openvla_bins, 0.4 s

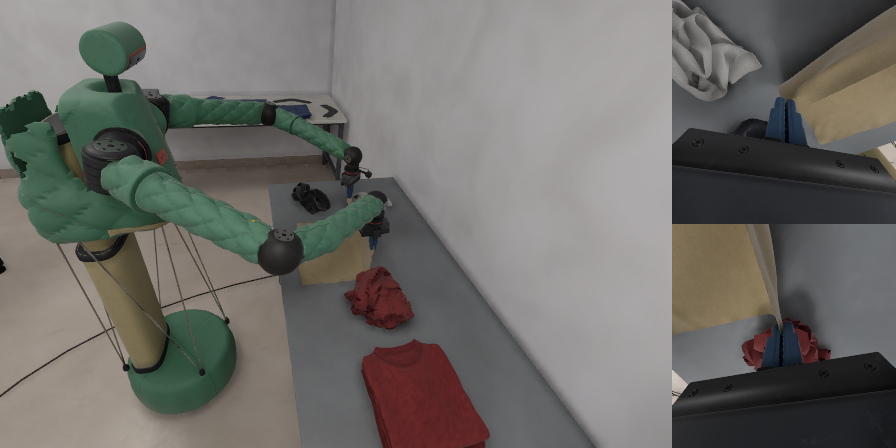R 148 88 1357, 2 80 60, 98 -14 16, 2. L 67 -141 1665, -5 81 59, -53 48 -70, 2. Base. Camera 1814, 5 -81 -58

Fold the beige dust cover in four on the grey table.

85 123 112 132 139 114 1 88 123 114 128 131 127 0 128 128 128
